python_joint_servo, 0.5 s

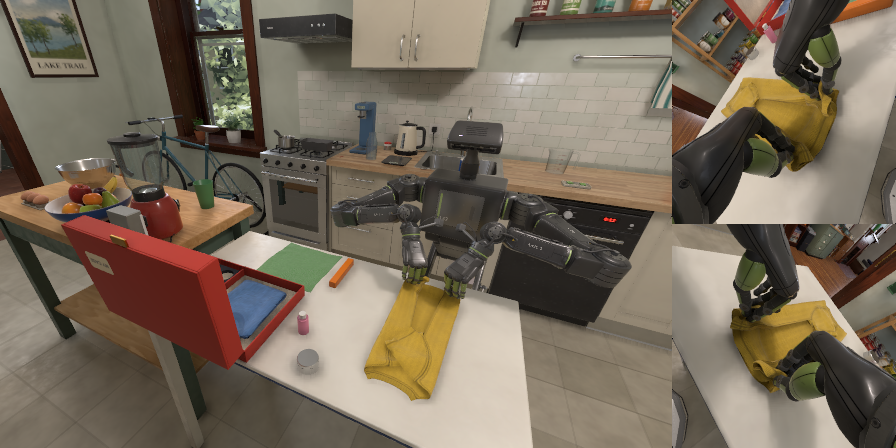R joints 72 38 -67 127 59 -83 49, 407 -51 846, -2 1 -100, 82 57 -2, 0, tips 16 38 124, 21 53 126, 3 52 126, -13 48 122, -28 49 109. L joints 81 43 -77 128 61 -77 54, 408 66 846, -2 -1 -100, -85 53 1, 0, tips 14 -40 123, 21 -49 125, 6 -51 126, -13 -47 121, -28 -49 109. Torso joints 271. Base. Camera 1257 132 1469, -77 -45 -45, -51 86 1
right.servo_j([1.264, 0.669, -1.178, 2.220, 1.026, -1.442, 0.847])
right.gripper.move(0.000)
right.move_thumb(0.016, 0.038, 0.124)
right.move_index(0.021, 0.053, 0.126)
right.move_middle(0.003, 0.052, 0.126)
right.move_ring(-0.013, 0.048, 0.122)
right.move_little(-0.028, 0.049, 0.109)
left.servo_j([1.411, 0.751, -1.339, 2.242, 1.061, -1.336, 0.939])
left.gripper.move(0.000)
left.move_thumb(0.014, -0.040, 0.123)
left.move_index(0.021, -0.049, 0.125)
left.move_middle(0.006, -0.051, 0.126)
left.move_ring(-0.013, -0.047, 0.121)
left.move_little(-0.028, -0.049, 0.109)
torso.move(0.271)
base.move(0.000, 0.000, 0.000)

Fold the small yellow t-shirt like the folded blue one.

right.servo_j([1.334, 0.639, -1.127, 2.126, 1.138, -1.474, 0.790])
right.move_thumb(0.021, 0.081, 0.098)
right.move_index(0.018, 0.026, 0.112)
right.move_middle(0.005, 0.039, 0.118)
right.move_ring(-0.012, 0.047, 0.122)
left.servo_j([1.479, 0.725, -1.293, 2.143, 1.189, -1.359, 0.864])
left.move_thumb(0.021, -0.081, 0.098)
left.move_index(0.018, -0.024, 0.111)
left.move_middle(0.005, -0.038, 0.118)
left.move_ring(-0.013, -0.048, 0.121)
left.move_little(-0.027, -0.050, 0.110)
torso.move(0.272)
